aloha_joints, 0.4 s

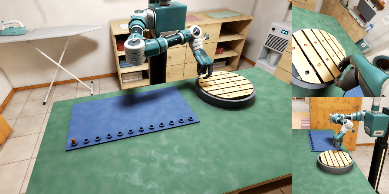R joints 80 19 -87 124 46 -92 80, 419 98 111, 0 -4 -100, 93 36 -2, 28, tips 15 25 124, 24 69 126, 6 68 125, -10 40 65, -22 40 58. Torso joints 657. Base. Camera 1127 -379 586, -78 17 -61, 24 97 -4
[1.399, 0.334, -1.514, 2.163, 0.804, -1.607, 1.394, 0.29, 0.015, 0.025, 0.124, 0.024, 0.069, 0.126, 0.006, 0.068, 0.125, -0.010, 0.040, 0.065, -0.022, 0.040, 0.058, 0.657, 0.000, 0.000, 0.000]

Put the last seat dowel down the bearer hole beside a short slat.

[1.390, 0.652, -1.485, 2.259, 0.821, -1.525, 1.324, 0.29, 0.015, 0.025, 0.124, 0.024, 0.068, 0.126, 0.006, 0.068, 0.125, -0.010, 0.040, 0.065, -0.021, 0.039, 0.059, 0.657, 0.000, 0.000, 0.000]
